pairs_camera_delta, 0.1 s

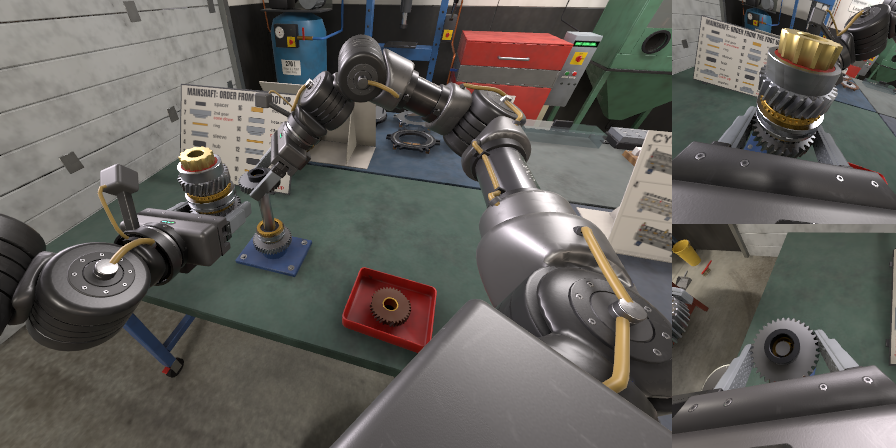R -159 -88 554, -70 61 38, -17 -65 74, 82. L -183 -26 423, 16 -43 89, 99 11 -13, 72. Head -40 41. Camera 520, 0 -75 -66

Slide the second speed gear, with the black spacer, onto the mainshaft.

R: position x=+1 y=+18 z=+13 rotation rx=+0.1 ry=-0.1 rz=+0.2 grip=-10 | L: position x=+1 y=-1 z=-4 rotation rx=+0.4 ry=+0.0 rz=+0.0 grip=-10
